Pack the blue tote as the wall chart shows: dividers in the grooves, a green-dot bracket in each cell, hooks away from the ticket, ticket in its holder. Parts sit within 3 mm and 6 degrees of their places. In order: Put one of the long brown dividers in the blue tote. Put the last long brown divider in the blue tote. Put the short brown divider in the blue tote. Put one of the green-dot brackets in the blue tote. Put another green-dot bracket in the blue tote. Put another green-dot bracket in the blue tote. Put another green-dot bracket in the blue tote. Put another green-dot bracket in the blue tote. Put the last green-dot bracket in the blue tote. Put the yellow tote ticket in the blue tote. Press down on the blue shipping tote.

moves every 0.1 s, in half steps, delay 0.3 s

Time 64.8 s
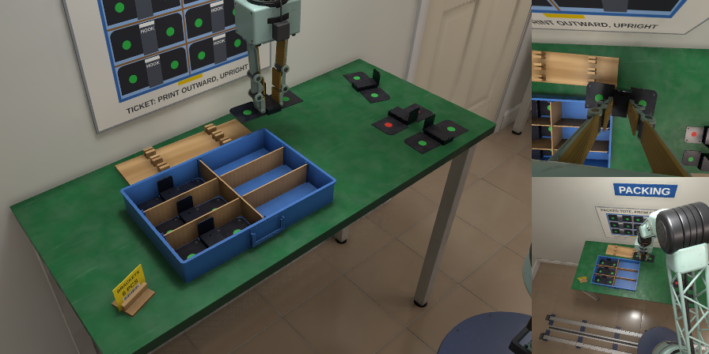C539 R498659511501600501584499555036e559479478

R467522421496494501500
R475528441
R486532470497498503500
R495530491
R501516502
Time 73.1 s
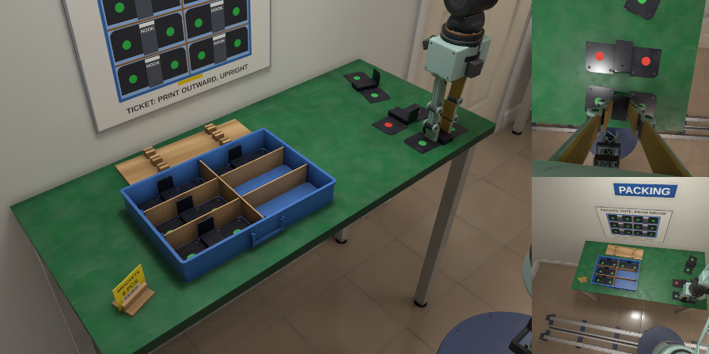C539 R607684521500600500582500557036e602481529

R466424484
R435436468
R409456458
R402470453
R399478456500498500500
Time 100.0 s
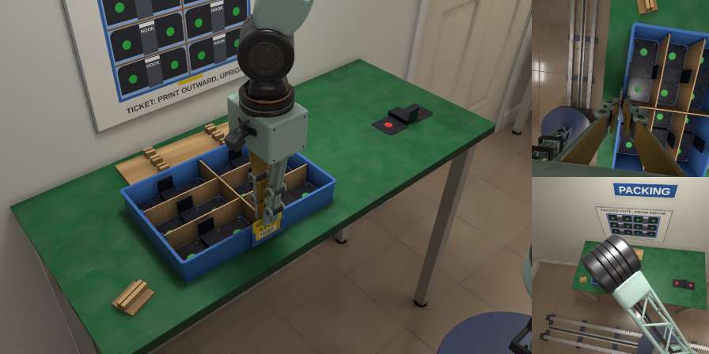C539 R499671432500600500439500580014e548478430

R500420500
R500408500
R499402498
R497418500500500497500
R498440501
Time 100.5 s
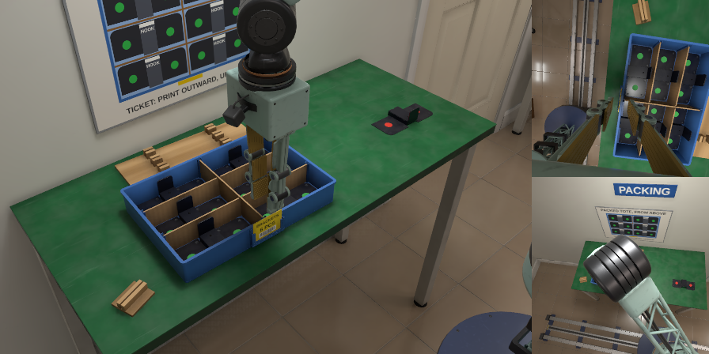C539 R499654432499600500439500580050e559467430

R498472501
R502490499
hold
hold
hold
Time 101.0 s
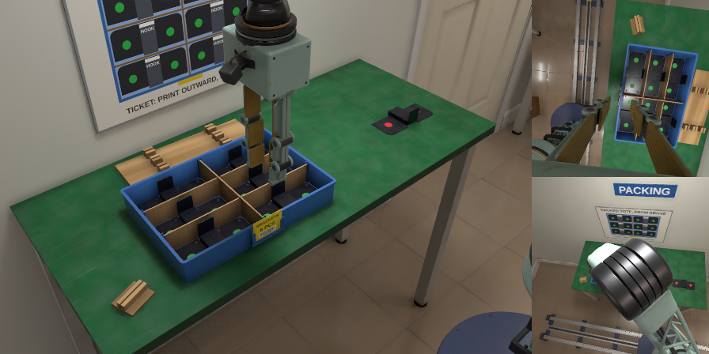C539 R499641432500600500439500580050e568460430

hold
hold
hold
hold
hold
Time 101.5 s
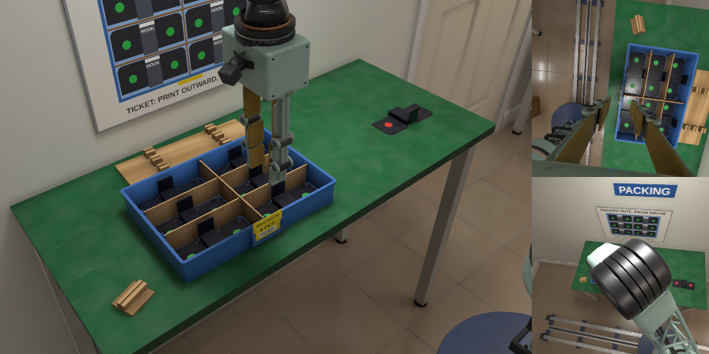C539 R499641432500600500439500580050e568461430

hold
hold
hold
hold
hold
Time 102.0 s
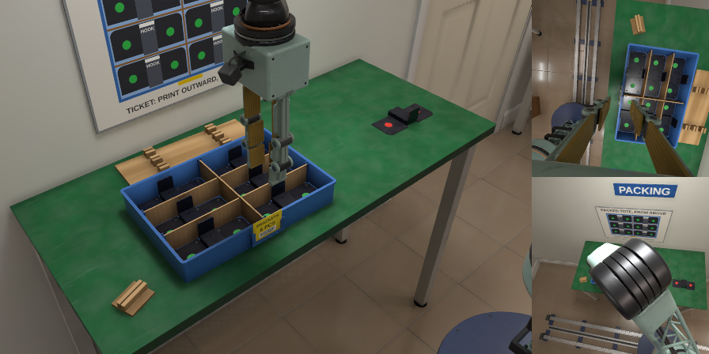C539 R499641432500600500439500580050e568461430

done
